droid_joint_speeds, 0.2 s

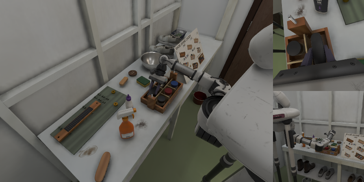R joints 79 74 -82 94 -73 96 -83, 677 -169 67, -10 54 -84, 98 18 0, 37. Torso joints 683. Base. Camera 205 398 795, 53 -47 -70, -68 -73 -3

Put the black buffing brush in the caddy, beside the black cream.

[0.01, -0.06, -0.07, -0.02, -0.07, -0.05, -0.05, 1.00, 0.000, 0.000, 0.000, 0.00]
